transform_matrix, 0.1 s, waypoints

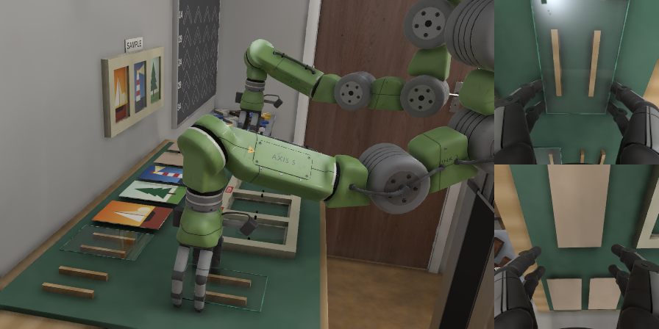R 522 -369 96, 7 0 -100, 0 100 0, 106, tips 18 -61 147, 18 61 147, -18 61 147, -18 -61 147. L 503 301 28, 3 0 -100, 1 100 0, 95, tips 18 56 147, 18 -55 147, -18 -55 146, -18 56 146. Base. Camera 352 924 489, 12 -93 -35, -99 -15 7
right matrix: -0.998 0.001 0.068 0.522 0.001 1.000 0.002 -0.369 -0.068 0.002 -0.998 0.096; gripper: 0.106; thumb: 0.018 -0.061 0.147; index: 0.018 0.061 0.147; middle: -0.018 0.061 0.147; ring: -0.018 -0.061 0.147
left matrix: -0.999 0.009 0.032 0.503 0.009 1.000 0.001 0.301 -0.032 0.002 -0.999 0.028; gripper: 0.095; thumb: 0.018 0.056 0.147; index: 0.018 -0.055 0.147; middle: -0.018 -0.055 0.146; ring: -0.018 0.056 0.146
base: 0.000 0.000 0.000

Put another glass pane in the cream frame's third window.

right matrix: -0.998 0.000 0.068 0.522 0.001 1.000 0.002 -0.369 -0.068 0.002 -0.998 0.096
left matrix: -1.000 0.000 0.022 0.503 0.000 1.000 -0.002 0.301 -0.022 -0.002 -1.000 0.042; gripper: 0.081; thumb: 0.018 0.053 0.147; index: 0.018 -0.049 0.147; middle: -0.018 -0.048 0.147; ring: -0.018 0.047 0.147
base: 0.001 0.000 0.000
